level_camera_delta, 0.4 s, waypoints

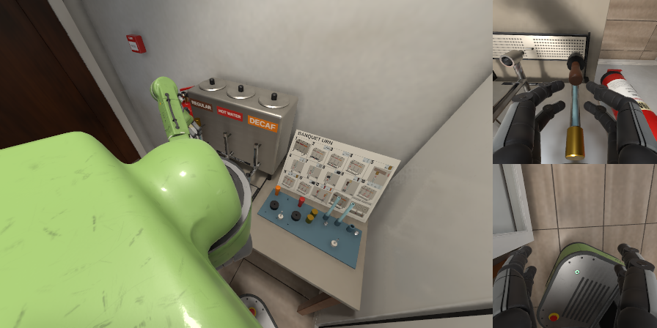R 289 1066 -181, 5 99 -14, -52 -9 -85, 126, tips 18 -74 147, 18 74 147, -18 74 147, -18 -74 147. L -261 508 687, 13 96 24, -87 0 50, 32, tips 18 24 147, 18 -24 147, -18 -23 146, -18 23 146. Base. Head 58 46. Camera 1502, 0 72 70, 100 0 0

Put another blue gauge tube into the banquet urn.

R500500500500500500500t500500500i500500500m500500500r500500500 L625462428537504483495t500498500i500502500m500501500r500499500 B500500500
